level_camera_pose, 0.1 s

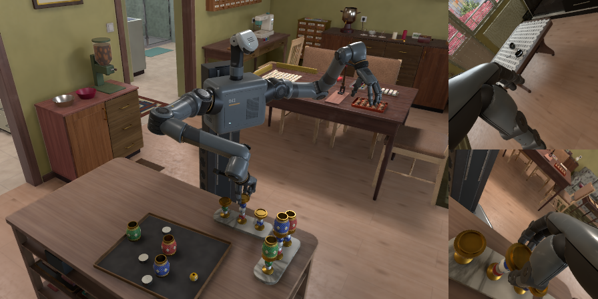R 94 872 1168, 0 100 0, 51 0 86, 47, tips 16 14 124, 26 77 124, 6 77 125, -13 40 61. L 652 571 1534, 0 100 0, -49 0 87, 96, tips 17 13 122, 29 -106 123, 6 -107 125, -18 -107 121. Camera 1020, 1 49 87, 100 -2 0
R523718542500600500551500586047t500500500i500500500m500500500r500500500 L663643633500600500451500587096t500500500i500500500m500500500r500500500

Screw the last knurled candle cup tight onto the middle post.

R524718542500600500566500575032t502519497i499489498m500488497r500501497
